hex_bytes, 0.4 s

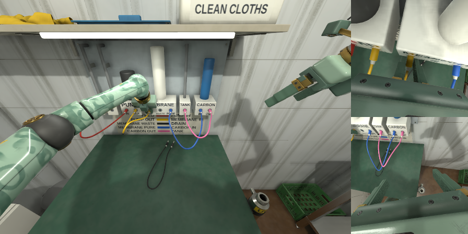R 306 134 298, -20 83 52, 94 1 34, 110. L -147 327 561, 0 86 51, 100 0 -1, 18. Base. Head 0 33. Camera 620, 0 55 84, 100 0 0

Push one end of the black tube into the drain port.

8008008008008008000007E18057D880280B802BE4800800800800800
